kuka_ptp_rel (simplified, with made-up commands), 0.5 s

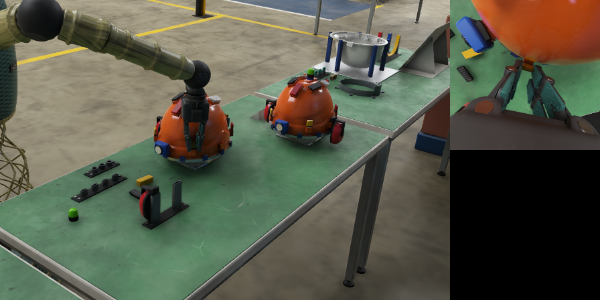R joints 117 34 42 82 -60 -65 -70, 867 -282 128, -1 0 -100, 98 20 -1, 21. Torso joints 586. Base. Camera 950 -1878 875, 1 90 -43, 100 1 5

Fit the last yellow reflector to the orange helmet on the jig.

PTP_REL {A1 0.06, A2 0.11, A3 -0.12, A4 0.18, A5 0.08, A6 0.24, A7 -0.02}
GRIP(0.0)
